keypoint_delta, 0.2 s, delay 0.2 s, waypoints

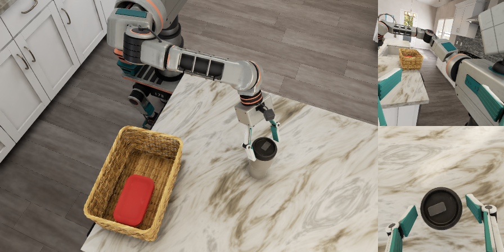R 216 958 545, 29 88 -38, -78 -1 -62, 100. L 226 762 1323, -72 7 -69, -69 0 72, 144. Camera 2049, -2 84 55, 100 3 0

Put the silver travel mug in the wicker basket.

R498502502504496497505498497 L500500500
